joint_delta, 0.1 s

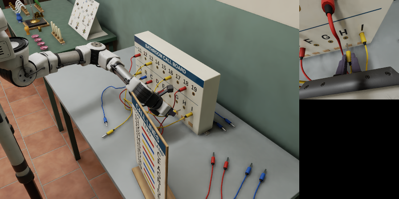R joints -18 80 97 109 -36 -88 -92, 755 -291 100, 66 -2 -75, -3 -100 -1, 14. Torso joints 685. Base. Camera 152 -1014 885, 44 66 -60, 82 -57 -2

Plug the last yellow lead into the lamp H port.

R501502499491508506505486 B500500500
